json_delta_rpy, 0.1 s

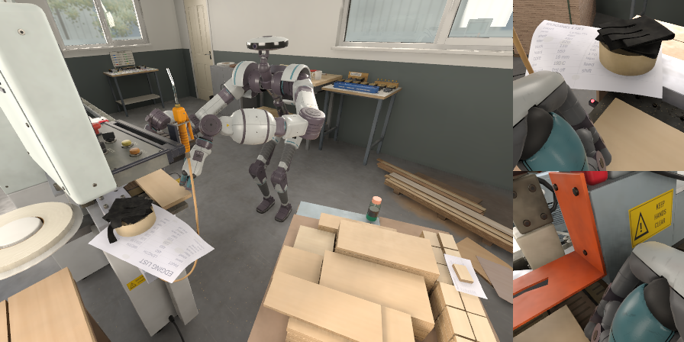R 972 -257 915, 56 36 -74, 51 -86 -3, 0, tips 29 52 101, 28 48 149, 8 55 93. L 997 179 946, 21 -44 -87, -75 -64 14, 0, tips 29 -53 101, 27 -52 150, 9 -55 93. Base. Camera 1431 859 1461, -69 -51 -52, -58 81 -3

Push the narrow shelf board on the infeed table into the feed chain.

{"right": {"index": {"index_x": -0.7, "index_y": 2.0, "index_z": 1.1}}, "left": {"position": {"x": -10.6, "y": -17.2, "z": -6.0}, "thumb": {"thumb_x": 0.0, "thumb_y": -1.6, "thumb_z": -1.1}}}
